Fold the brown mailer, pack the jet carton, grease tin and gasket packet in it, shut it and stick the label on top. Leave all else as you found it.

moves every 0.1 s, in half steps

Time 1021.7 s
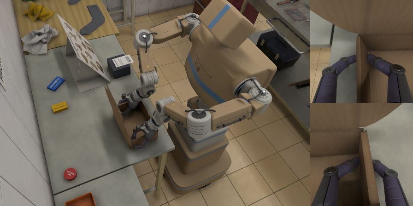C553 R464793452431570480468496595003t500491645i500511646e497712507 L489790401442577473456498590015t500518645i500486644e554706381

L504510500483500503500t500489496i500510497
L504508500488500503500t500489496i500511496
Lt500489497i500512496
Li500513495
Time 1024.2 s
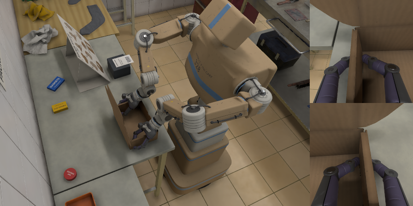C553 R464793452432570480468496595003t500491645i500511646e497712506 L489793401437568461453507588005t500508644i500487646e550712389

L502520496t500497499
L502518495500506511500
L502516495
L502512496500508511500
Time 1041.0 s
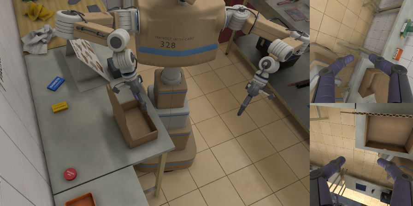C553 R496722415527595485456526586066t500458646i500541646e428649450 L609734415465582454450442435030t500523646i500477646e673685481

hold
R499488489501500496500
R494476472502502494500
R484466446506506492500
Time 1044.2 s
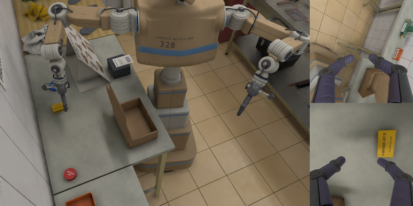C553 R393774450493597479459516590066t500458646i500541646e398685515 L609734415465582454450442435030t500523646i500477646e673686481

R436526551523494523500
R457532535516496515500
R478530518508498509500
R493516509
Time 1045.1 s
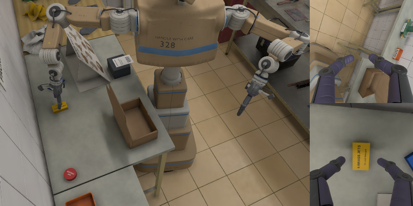C553 R382782458481598490455500589066t500458646i500541646e398684511 L609734415465582454450442435030t500523646i500477646e673685481

R504496498
R505496497
hold
hold
hold
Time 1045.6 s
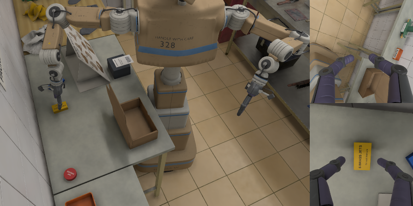C553 R383782458481598490455500589066t500458646i500541646e398684510 L609734415465582454450442435030t500523646i500477646e673685481

R502512504
R502528504
R500536503
R500536503
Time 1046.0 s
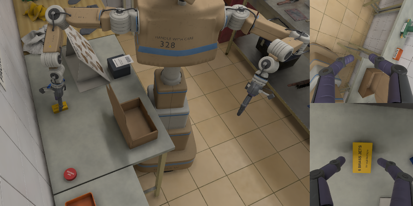C553 R383787458481598490455500589066t500458646i500541646e397684507 L609734415465582454450442435030t500523646i500477646e673685481

R500534503
R503526502e498496470
R503514502
hold
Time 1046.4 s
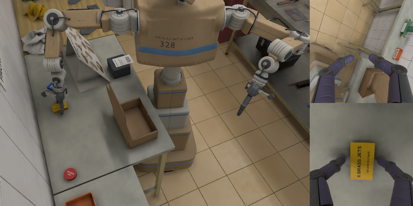C553 R383794458481598490455500589066t500458646i500541646e397684502 L609734415465582454450442435030t500523646i500477646e673685481

hold
Rt500505500i500495500
hold
Rt500505500i500495500
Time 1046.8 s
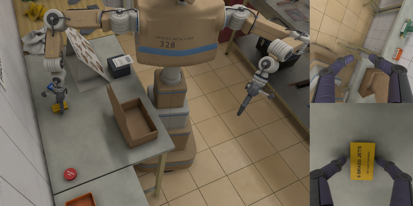C553 R383794458481598490455500589060t500462646i500538646e397684502 L609734415465582454450442435030t500523646i500477646e673685481

Rt500505500i500495500
Rt500505500i500495500
Rt500505500i500495500
Rt500504500i500495500
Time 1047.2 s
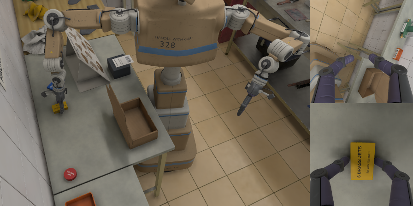C553 R383794458481598490455500589049t500467646i500533646e397684502 L609734415465582454450442435030t500523646i500477646e673685481

Rt500504500i500495500
Rt500504500i500495500
Rt500501500i500499500
Rt500504499i500494499
Rt500507498i500489497
Rt500508498i500487497
Rt500509498i500486497
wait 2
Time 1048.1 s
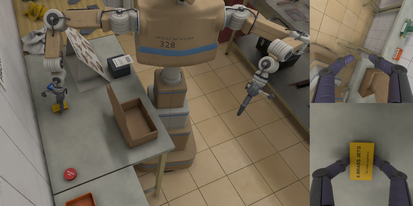C553 R383794458481598490455500589041t500471646i500529646e397684502 L609734415465582454450442435030t500523646i500477646e673685481

hold
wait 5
R500482503
R500466503
R502446501
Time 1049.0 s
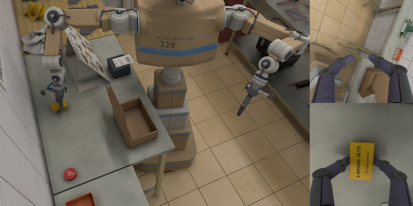C553 R383789458481598490455500589041t500471646i500529646e397683505 L609734415465582454450442435030t500523646i500477646e673685481

R506432499498500499500
R521428486494502495500
R541432471487504487500
R559454458482506481500
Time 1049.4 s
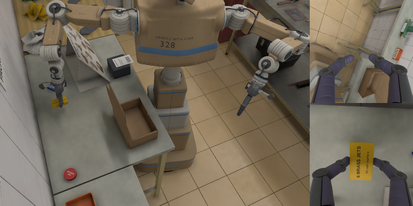C553 R389775453487598483457510590041t500471646i500529646e398681512 L609734415465582454450442435030t500523646i500477646e673685481

R571474447479508478500
R575488445479508475500
R578494444476506473500
R578498444476506473500e501516493
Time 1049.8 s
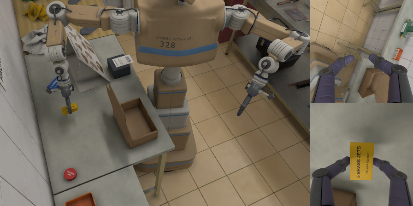C553 R406773440504595468465532588041t500471646i500529646e398682512 L609734415465582454450442435030t500523646i500477646e673685481

R575498445478506473500e499516489
R575492445482506475500e499514476
R575486445485504478500
R575478442487504477500
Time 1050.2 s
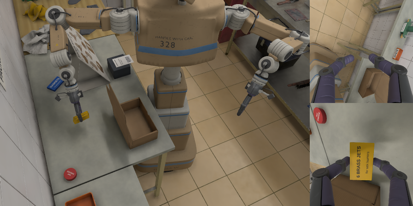C553 R420772429517589457475546585041t500471646i500529646e397685507 L609733415465582454450442435030t500523646i500477646e673685481

R569472445493504479500
R568462444497502482500
R566454446500500484500
R561448449504500488500
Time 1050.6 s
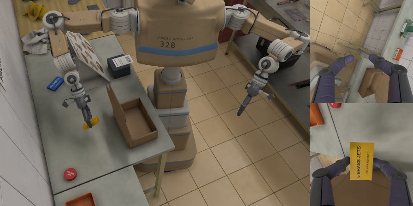C553 R437763415529584455484551584041t500471646i500529646e397684496 L609734415465582454450442435030t500523646i500477646e673685481

R558440449507500491500
R558434449510498490500
R554432451513498493500
R552428454514496496500
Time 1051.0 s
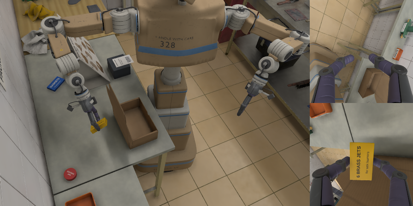C553 R450749403535586462486545588041t500471646i500529646e400680480 L609734415465582454450442435030t500523646i500477646e673685481

R548426456515496497500
R547424458517496498500
R548422459518496499500e556442414
R551422459520494501500e566440414
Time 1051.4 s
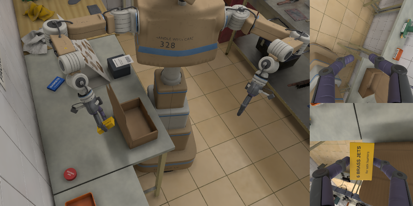C553 R459735395537589474484534593041t500471646i500529646e409670463 L609734415465582454450442435030t500523646i500477646e673685481

R552426460519494502500e579440417
R562432465520492503500e597426424
R568432470518492507500e613420432
R577444480516492512500e623432442
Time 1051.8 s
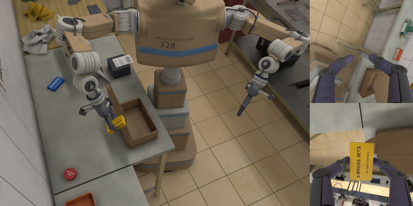C553 R473719386535593491478518596041t500471646i500529646e428655447 L609734415465582454450442435030t500523646i500477646e673685481

R586464492515490517500e631444451
R589492510508488522500
R584520529503486525500
R573542546500488526500
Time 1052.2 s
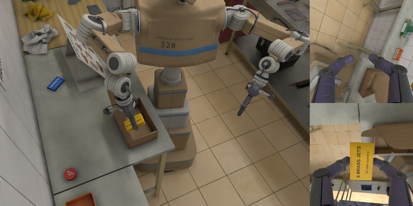C553 R492720389518598499467507594041t500471646i500529646e451646439 L610734415465582454451442435030t500523646i500477646e673685481

R556554555498490524500e543500488
R543560565497490523500e535500492
R526558570498492522500
R511558576498496519500
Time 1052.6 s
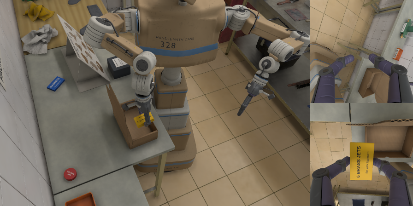C553 R500733403500600498460502592041t500471646i500529646e458647437 L610734415465582454451442435030t500523646i500477646e673685481

R496560579498498516500
R483556579497500513500
R473552578497502513500
R466552578497504510500
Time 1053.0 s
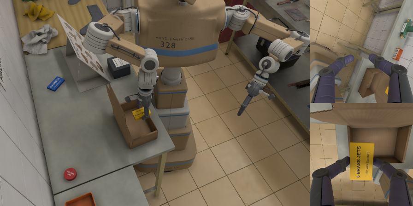C553 R496746420490599495460501592041t500471646i500529646e457651435 L610734415465582454451442435030t500523646i500477646e673685481

R464554577498504509500
R464556574498504509500e507528488
R465556569498504509500
R469560565498504509500
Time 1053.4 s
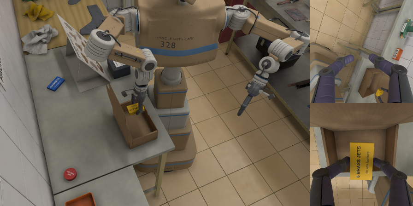C553 R489757433484598493463501593041t500471646i500529646e457658433 L609734415465582454451442435030t500523646i500477646e673685481

R475564554498502509500
R483552535
R489538520
R495520509
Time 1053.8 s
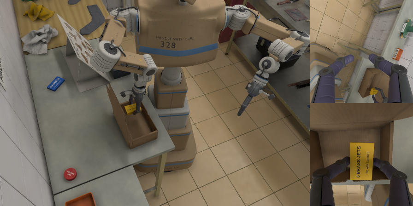C553 R486770442480598492464500593041t500471646i500529646e462668430 L610734415465582454451442435030t500523646i500477646e673685481

hold
R498498503
hold
R499500502
R497514500
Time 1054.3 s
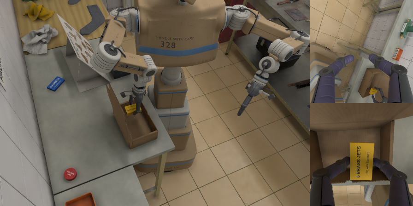C553 R486770442480598492464500593041t500471646i500529646e462669429 L610734415465582454451442435030t500523646i500477646e673685481

R497532500500498500500
R497552498500494500500
R497562498498492499500
R496560499498492499500e506548499
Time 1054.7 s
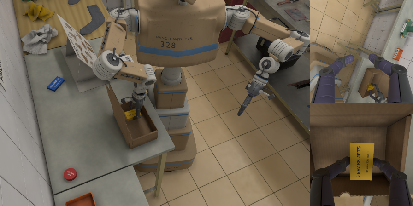C553 R485783441480598492460500592041t500471646i500529646e463679428 L610734415465582454451442435030t500523646i500477646e673685481

R497552500
R499540502498496499500
R499528502t500507499i500491498e495532503
R499518502t500502500i500497500e495524503
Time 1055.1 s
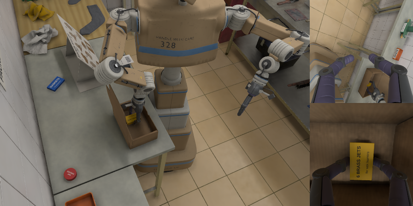C553 R485791440481598491457500590041t500471646i500529646e464687429 L610734415465582454451442435030t500523646i500477646e673685481

R499512502t500499500i500501500
R499506502500500500500t500497500i500503500
Rt500495500i500505500
Rt500494500i500506500
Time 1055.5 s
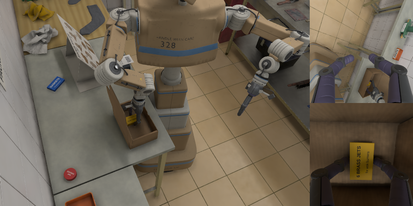C553 R485793440481598491458500591050t500466646i500533647e463689429 L610734415465582454451442435030t500523646i500477646e673685481

Rt500496500i500504500
hold
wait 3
R498498503
R496498505
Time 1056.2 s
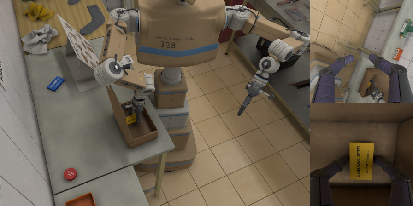C553 R485793441481598491458500591055t500464646i500536647e463689429 L610734415465582454451442435030t500523646i500477646e673685481

R495498503
hold
R498498503
hold
hold
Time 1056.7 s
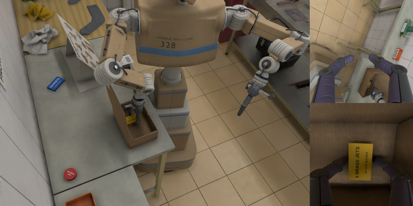C553 R485793441481598491458500591055t500464646i500536647e463689429 L610734415465582454451442435030t500523646i500477646e673685481

R499484502
R499464502
R499436502
R499414502t500495500i500505500
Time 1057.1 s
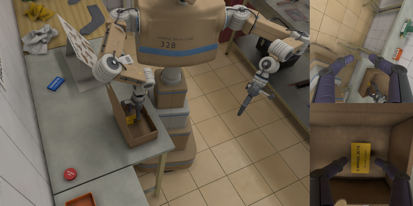C553 R485783441481598491457500590055t500464646i500536647e462683429 L610734415465582454451442435030t500523646i500477646e673685481

R501400498500498500500t500489500i500511500
R502396494500494500500
R510408478500482500500
R518424461500470500500e493422518
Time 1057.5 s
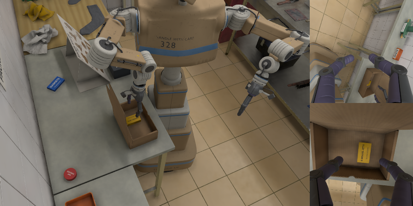C553 R486764438482598489451501587075t500453646i500546647e459665431 L610734415465582454451442435030t500523646i500477646e673685481

R523432452498464499500e500422523
R527438447498464499500e498438522
R529438444498464499500
R529440441498464499500
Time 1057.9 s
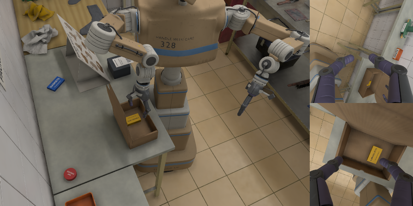C553 R493749424487598483427502569077t500453646i500546647e458651435 L610734415465582454451442435030t500523646i500477646e673685481

R530438437498462499500
R531436435497462500500
R528436433497462500500
R521438432496464502500
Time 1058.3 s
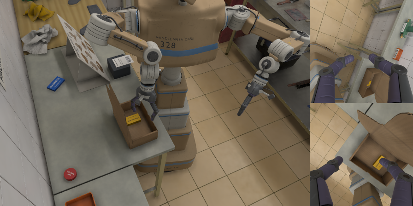C553 R499737411491598480413502549077t500453646i500546647e459645438 L610734415465582454451442435030t500523646i500477646e673685481

R509440431493464502500
R496440431490464503500
R472444432489470504500
R445452438488478506500
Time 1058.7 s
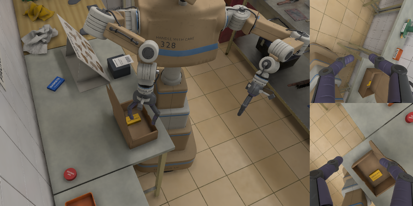C553 R497723394495596472403501523077t500453646i500546647e458640441 L610734415465582454451442435030t500523646i500477646e673685481

R420468449486488504500
R406484461488498503500
R401504467490502503500
R404522469490504503500
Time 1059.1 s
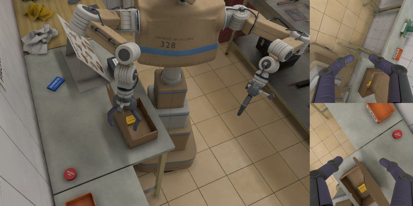C553 R477721384493593464402501521077t500453646i500546647e446641445 L609734415465582454451442435030t500523646i500477646e673685481

R408542470490504503500
R416556471492504504500e449558493
R426566474e453572488
R433574475496502502500e462572490
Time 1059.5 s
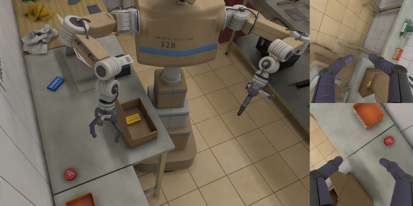C553 R461733378491592461403500523077t500453646i500546647e434652444 L609734415465582454451442435030t500523646i500477646e673685481

R435578476e469574491
R436578477497502500500e473570496
R435574479497502500500e481556498
R429574477497502500500e486554499
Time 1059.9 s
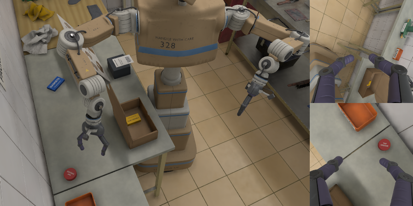C553 R445753371490591460403500524077t500453646i500546647e427667444 L609734415465582454450442435030t500523646i500477646e673685481

R426564477e486554502
R421560478497502500500
R416558477
R418552478
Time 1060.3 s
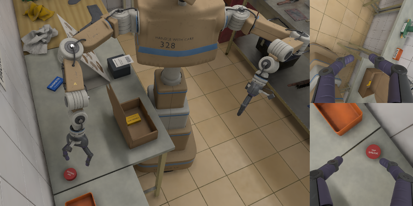C553 R429765367489591460403500526077t500453646i500546647e425677444 L609734415465582454450442435030t500523646i500477646e673685481

R428556481
R443564485
R469554491497498500500
R488540498
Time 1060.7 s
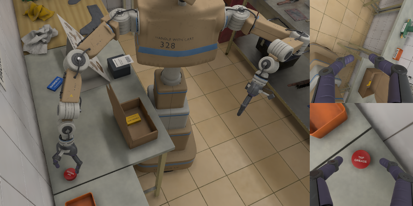C553 R415780363490591460403500525077t500453646i500546647e429688441 L609734415465582454450442435030t500523646i500477646e673685481

R499520502497500500500
hold
hold
R503496502
hold
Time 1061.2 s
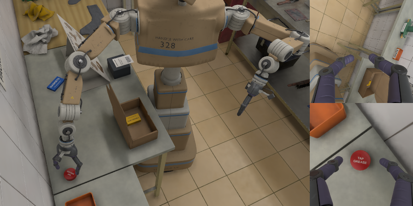C553 R415782363489591459403500525077t500453646i500546647e430691441 L609734415465582454450442435030t500523646i500477646e673685481

R503498502
R502510504
R502526504
R502536504
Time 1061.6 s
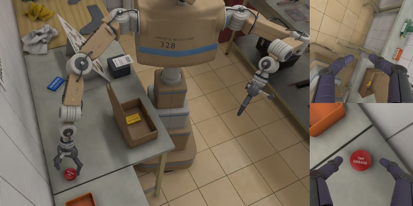C553 R416785363490591459403500525077t500453646i500546647e432694440 L609734415465582454450442435030t500523646i500477646e673685481

R502536504
R502534504
R499528504
R502514504
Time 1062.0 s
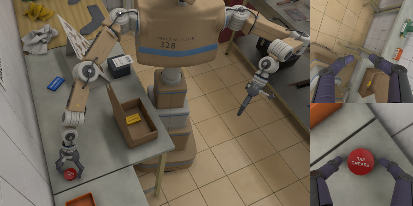C553 R415793363490591459403500525077t500453646i500546647e438702439 L609734415465582454450442435030t500523646i500477646e673685481

hold
hold
Rt500505500i500495500
R501498506
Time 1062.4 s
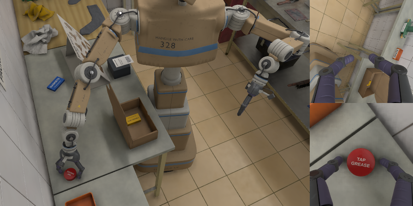C553 R416794362489591459403500525076t500454646i500547646e438702439 L609734415465582454450442435030t500523646i500477646e673685481

Rt500505500i500494500
R502498504t500505500
Ri500494501
Rt500505500
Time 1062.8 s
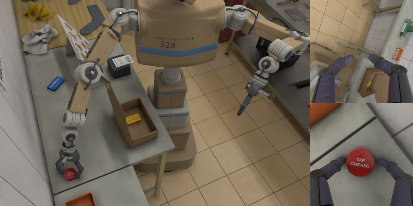C553 R415794362489590459403500525067t500460646i500544646e439703439 L609734415465582454450442435030t500523646i500477646e673685481

Rt500505500i500495500
Rt500505500i500495500
Rt500505500
Rt500505500i500495500
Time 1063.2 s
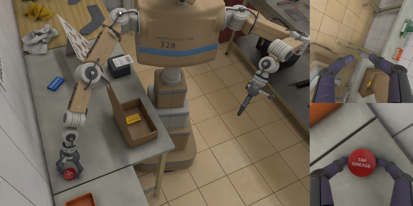C553 R415794362489590459403500525059t500465646i500542646e439703439 L609734415465582454450442435030t500523646i500477646e673685481

Rt500505500
Rt500505500i500495500
Rt500505500i500495500
Rt500501500i500499501
Rt500504499i500494500
Rt500507498i500488499
Rt500509497i500486498
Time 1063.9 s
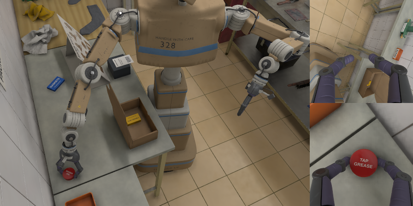C553 R415794362489590459403500525051t500470646i500539646e439703439 L609734415465582454450442435030t500523646i500477646e673685481

Ri500486498
Rt500509498i500485498
hold
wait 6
R503484505
